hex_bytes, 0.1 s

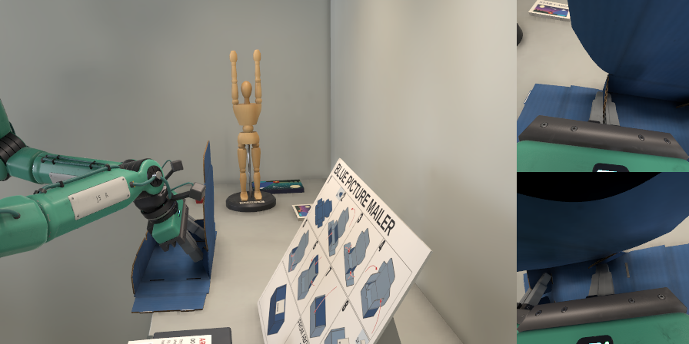R -142 456 1107, 43 85 30, 3 32 -95, 0. L -146 473 1280, 76 65 0, 0 0 -100, 2. Base. Camera 1266, -1 25 97, 100 3 0

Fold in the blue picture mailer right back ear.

7FD7EB7747F77D87FAFFF800800800800800800FFF800800800
